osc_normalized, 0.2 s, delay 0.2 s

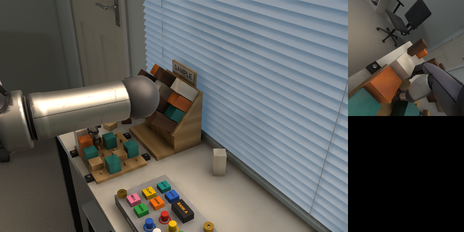R 361 174 758, -1 1 -100, 1 100 1, 31, tips 12 17 105, 20 60 105, 5 60 105, -8 36 46. Base. Camera 73 -740 1390, 47 71 -51, 83 -55 0

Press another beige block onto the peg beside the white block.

[0.001, -0.003, -0.034, 0.000, 0.000, 0.000, 0.62, 0.013, 0.092, -0.048, -0.001, -0.048, -0.014, -0.003, -0.040, -0.013, 0.000, 0.000, 0.007, 0.000, 0.000, 0.000]
